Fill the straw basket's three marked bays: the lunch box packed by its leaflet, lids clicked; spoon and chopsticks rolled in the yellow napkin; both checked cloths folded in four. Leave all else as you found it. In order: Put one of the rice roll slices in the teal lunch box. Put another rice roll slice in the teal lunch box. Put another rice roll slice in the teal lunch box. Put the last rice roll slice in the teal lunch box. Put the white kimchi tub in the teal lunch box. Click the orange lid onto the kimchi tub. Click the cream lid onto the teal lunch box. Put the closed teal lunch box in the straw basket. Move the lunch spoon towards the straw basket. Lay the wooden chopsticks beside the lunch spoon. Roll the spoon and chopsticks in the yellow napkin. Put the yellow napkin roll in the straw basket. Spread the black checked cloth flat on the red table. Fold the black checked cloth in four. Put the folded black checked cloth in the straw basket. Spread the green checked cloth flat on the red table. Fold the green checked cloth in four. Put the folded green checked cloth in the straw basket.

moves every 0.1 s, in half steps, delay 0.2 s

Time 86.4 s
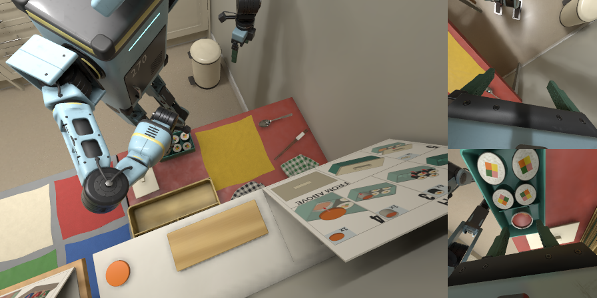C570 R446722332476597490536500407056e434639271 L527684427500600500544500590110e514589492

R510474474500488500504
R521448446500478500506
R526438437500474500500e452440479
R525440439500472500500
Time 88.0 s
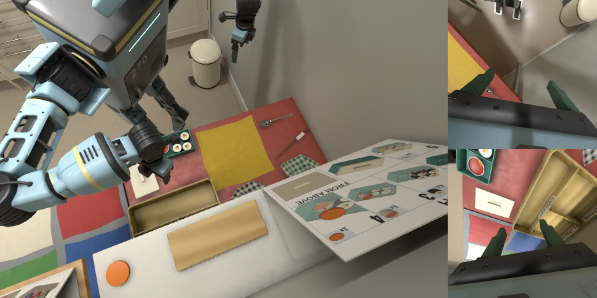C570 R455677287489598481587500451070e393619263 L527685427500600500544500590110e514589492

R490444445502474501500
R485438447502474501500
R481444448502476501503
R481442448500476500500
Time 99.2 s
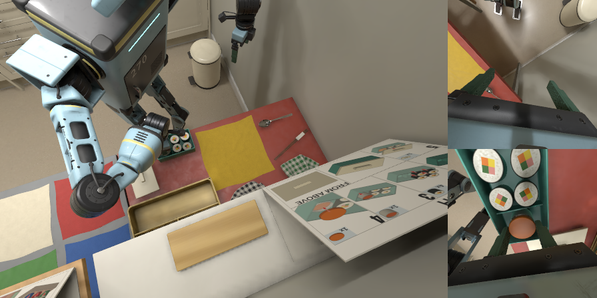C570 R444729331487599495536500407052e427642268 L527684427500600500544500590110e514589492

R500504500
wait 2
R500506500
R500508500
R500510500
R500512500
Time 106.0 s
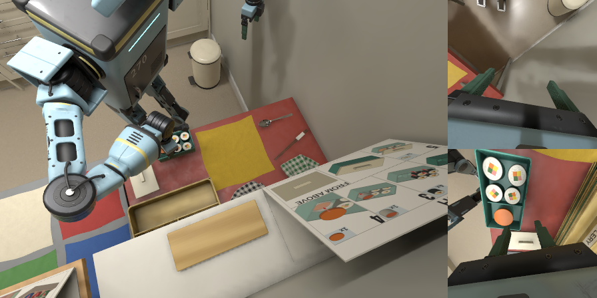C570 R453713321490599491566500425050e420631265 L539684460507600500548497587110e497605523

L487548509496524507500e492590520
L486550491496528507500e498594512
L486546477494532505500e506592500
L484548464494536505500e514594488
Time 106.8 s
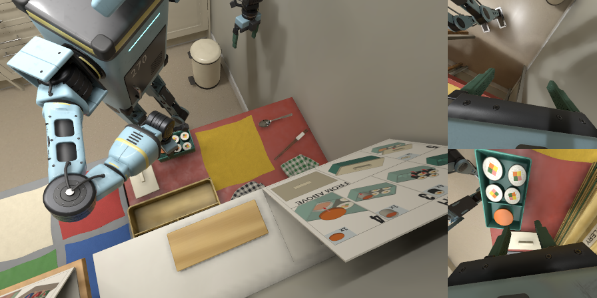C570 R453713321490599491566500425050e420631265 L534703458496600492580508559110e496644528

L488516429499546497500e539552447
L490512432499544496500e540544445
L491506434500542494500e538534445
L492502439502540494500e538526445
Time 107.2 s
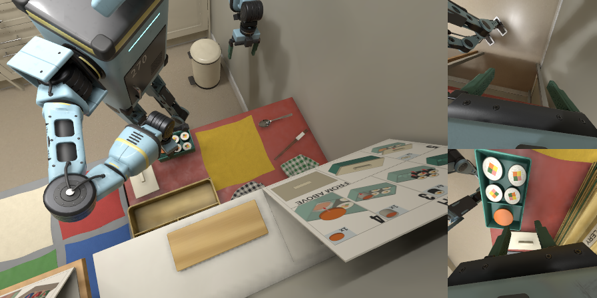C570 R453713321490599491566500425050e420631265 L531709443492599492596510527110e505659518

L494498446502538492500e535516448
L494498452504534493500e530512451
L494494458504530493500e526506456
L496494465502526494500e522502463
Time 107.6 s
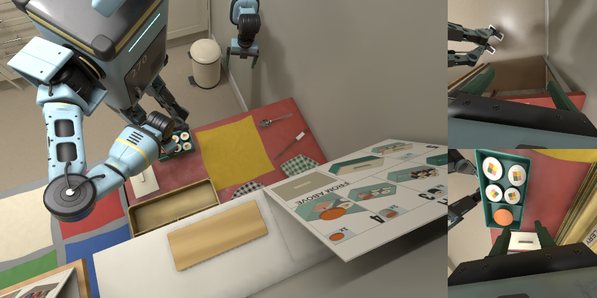C570 R453713321490599491566500425050e420631265 L530710429495600496600505496110e513665506

L498498474502520494500e517504472
L500496481504514495500e513502479
L498496487501508498500
L499498496500504500500
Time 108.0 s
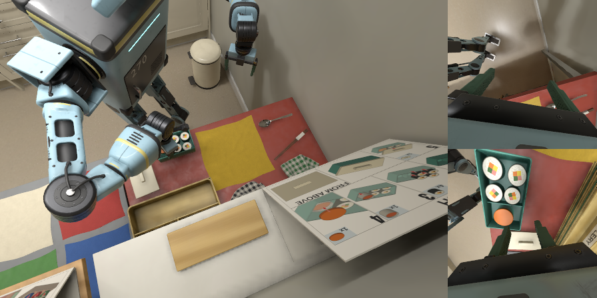C570 R453713321490599491566500425050e420631265 L529709421499600499597500476110e518666497

hold
L500500500
hold
hold
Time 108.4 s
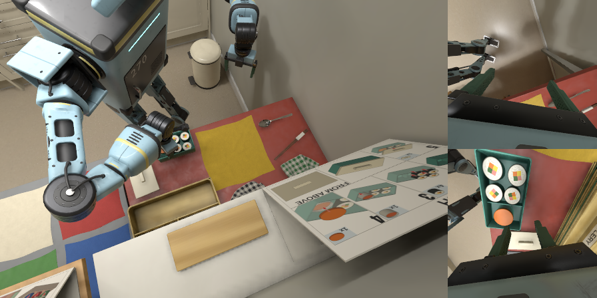C570 R453713321490599491566500425050e420631265 L528709420500600500596500472110e519666495

hold
hold
L499502502
hold
L499500502
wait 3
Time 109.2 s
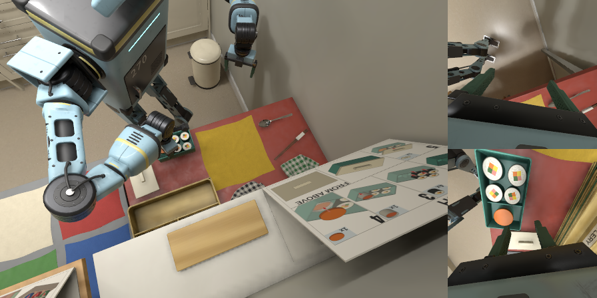C570 R453713321490599491566500425050e420631265 L528709420500600500596500472110e519666496

B501501491
B503503475
B506504458
B508505446
B508506438
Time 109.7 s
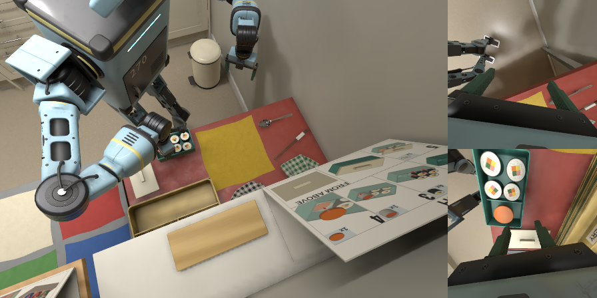C570 R449713320490599491562500422050e416631266 L530709415500600500595500468110e523666493

B509507433
B509506433
B508506438
B507505448
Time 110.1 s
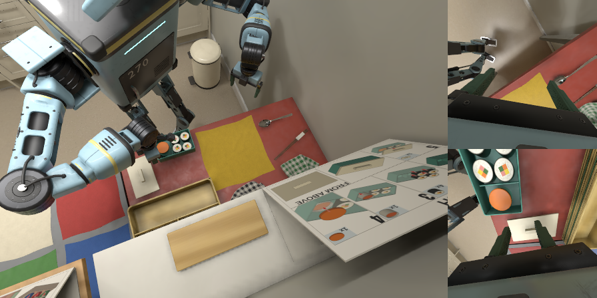C570 R437713316488599494546500411050e395631269 L534709393500600500587500450110e541666472

B505504461
B503502476
hold
hold
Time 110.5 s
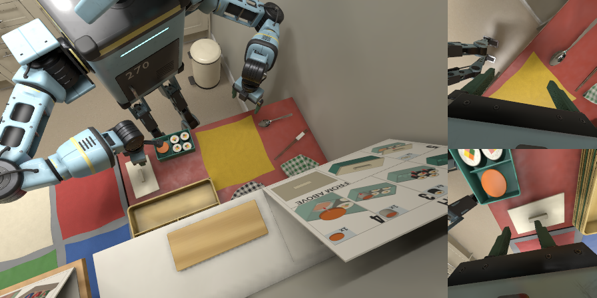C570 R427713314487599495532500405050e376631275 L535709377500600500578500438110e554666451

hold
hold
hold
R499502496500484500500
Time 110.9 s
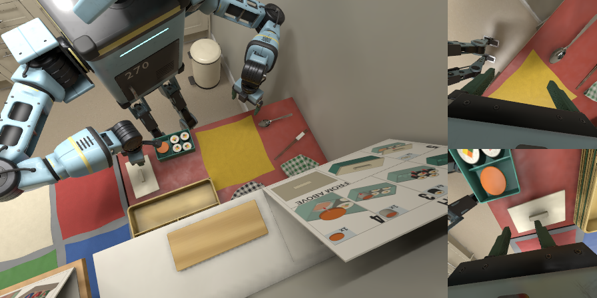C570 R427713314487599495532500405050e375631275 L534709376500600500578500437110e555666449

R499506491500470500500
R497506489500466500500
R497506489500466500497
R497506489500464500500
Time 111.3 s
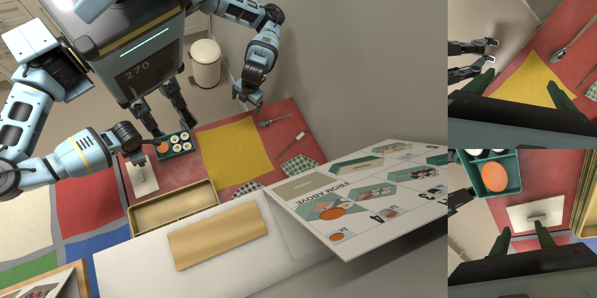C570 R426714313488599494542500409050e375631275 L534709376500600500578500437110e555666449

R497506489500464500500
R497504489500466500500e494492500
R499504489500466500500
R499506489500464500500e487506502
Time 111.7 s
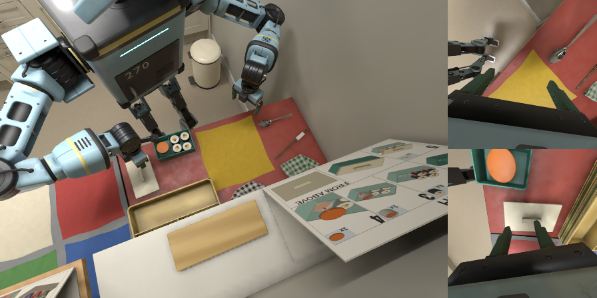C570 R426715310490599491568500426047e373631276 L534709376500600500578500437110e555666449

R499506489500464500500e480514502
R499506489500466500500e482512503
R497506491500466500500e485504502
R499504489499466497500
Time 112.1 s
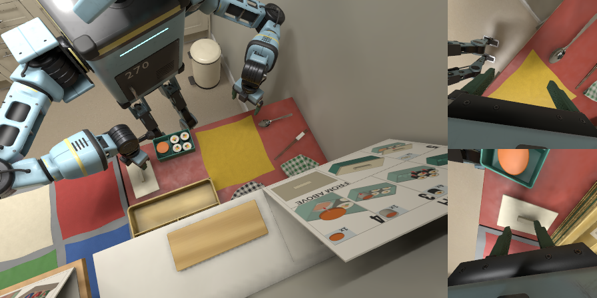C570 R425716308492599488585500447047e370632276 L534709376500600500578500437110e555665450

R499506489501466498497
R499506489500466500497e482506503
R499506491500464500500
R499506491500464500500e480510504
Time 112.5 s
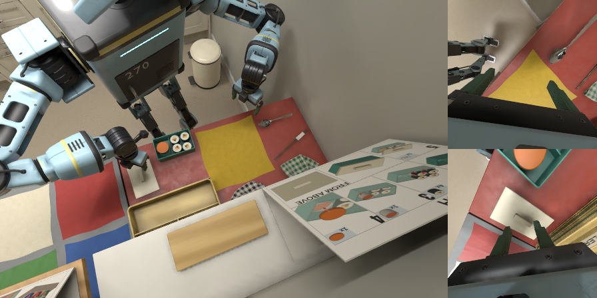C570 R425718306496599487596500472044e367632277 L535709376500600500578500437110e555666449

R499504489500466500500e477514506
R497506491500466500500
R497506491498466499500
R498508493498468499500
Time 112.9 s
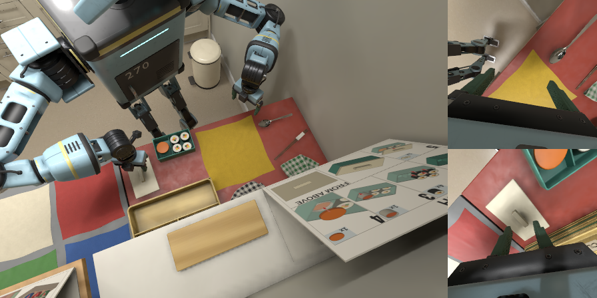C570 R425719304500599487600500498044e363635277 L534709376500600500578500437110e555666449

R495510496500472500497
R495512496500474500500
R495510496500474500497e481510507
R494510498500474500500e477514507
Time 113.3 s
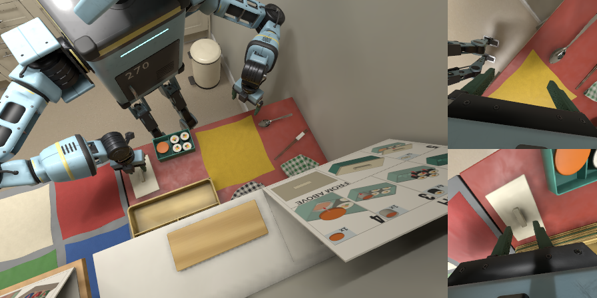C570 R424721302503599486597500522041e359635278 L535709376500600500578500437110e555666449

R494510498500476500500e477516507
R496508499500486500500e486510504
R498502499500496500500
hold
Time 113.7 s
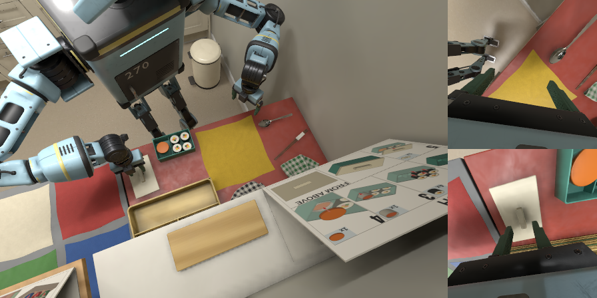C570 R423723302505599487592500540041e355638280 L534709376500600500578500437110e555666449

hold
R501510498500500500497
R501520496
R499524496
R499522496500500500497
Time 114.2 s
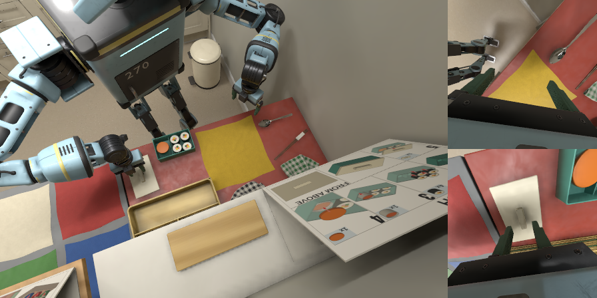C570 R423724302506599487591500541037e355639280 L534709376500600500578500437110e555666449

R501522496
R501522496
R501520496
R501516498501500498497
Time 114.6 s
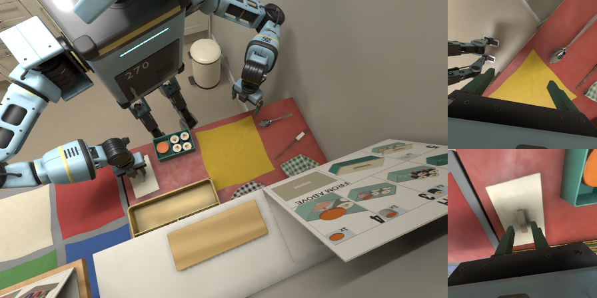C570 R423729301505599487591500541035e356641280 L534709376500600500578500437110e555666449

R500514500
R500514500500500500500
R500514500
R500514500
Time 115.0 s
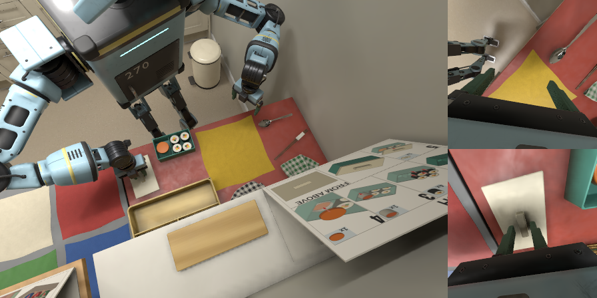C570 R423733300506599487591500541032e357642280 L534709376500600500578500437110e555666449

hold
R500502500
hold
hold
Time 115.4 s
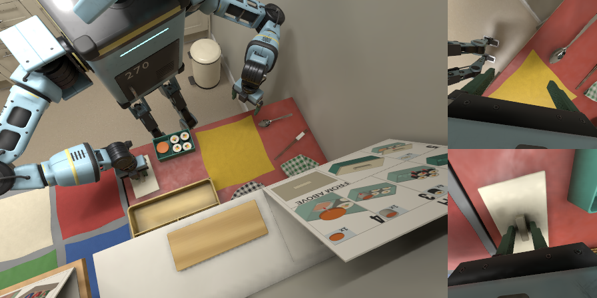C570 R423736300506599487591500541032e358644280 L535709376500600500578500437110e555666449

R500500500500500500469
hold
hold
hold
hold
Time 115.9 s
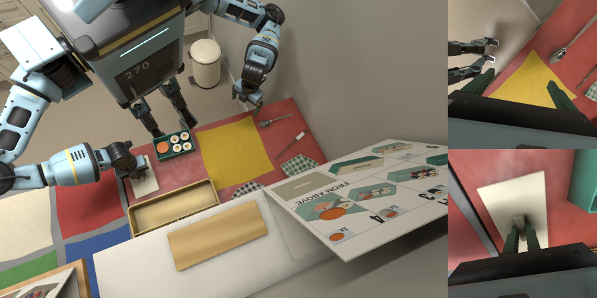C570 R423736300506599487591500541015e358644280 L534709376500600500578500437110e555666449

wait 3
R500490500
R500480500
R500478500
R500474500
R502460501500506500500
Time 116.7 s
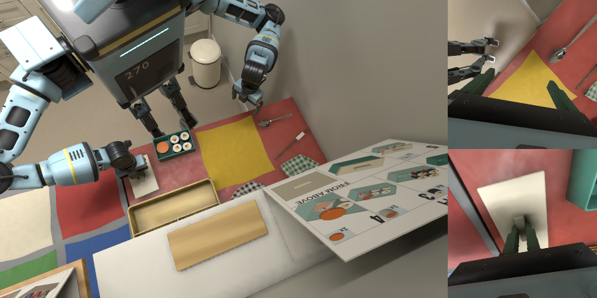C570 R423734300506599487591500541015e357643280 L534709376500600500578500437110e555666449

R504446501500512500500
R506440502500514500500e496472499
R507442504499514502500
R515466513499522502500
